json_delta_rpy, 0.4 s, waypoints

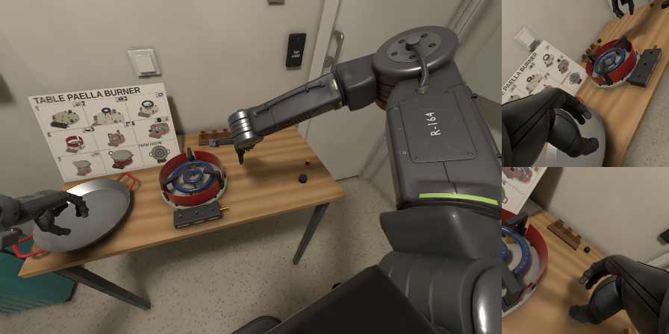R 554 -207 136, 3 0 -100, 92 -39 3, 34, tips 13 16 105, 20 63 105, 5 63 105, -8 34 56, -18 33 50. L 481 221 171, 0 0 -100, -83 56 0, 29, tips 10 -19 104, 18 -60 106, 3 -60 105, -8 -34 55, -18 -33 50. Base. Head -26 46. Camera 126 -34 558, 63 -30 -72, -44 -90 0

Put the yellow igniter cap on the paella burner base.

{"right": {"position": {"x": -13.4, "y": -159.3, "z": -35.5}, "rotation": {"roll": 0.2, "pitch": 1.2, "yaw": 32.5}, "grip": 0.43, "thumb": {"thumb_x": 0.1, "thumb_y": -0.2, "thumb_z": 0.0}, "index": {"index_x": -0.3, "index_y": 0.5, "index_z": 0.0}, "middle": {"middle_x": -0.3, "middle_y": -0.3, "middle_z": 0.0}, "little": {"little_x": 0.1, "little_y": 0.5, "little_z": -0.1}}, "left": {"position": {"x": -0.2, "y": -0.6, "z": 0.3}, "rotation": {"roll": 0.1, "pitch": 0.0, "yaw": 0.0}, "grip": 0.35, "thumb": {"thumb_x": -0.1, "thumb_y": -0.1, "thumb_z": 0.0}, "middle": {"middle_x": 0.0, "middle_y": -0.1, "middle_z": 0.0}, "ring": {"ring_x": 0.0, "ring_y": 0.0, "ring_z": -0.4}, "little": {"little_x": 0.6, "little_y": -0.3, "little_z": -0.5}}, "head": {"pan": 0.1, "tilt": 0.0}}
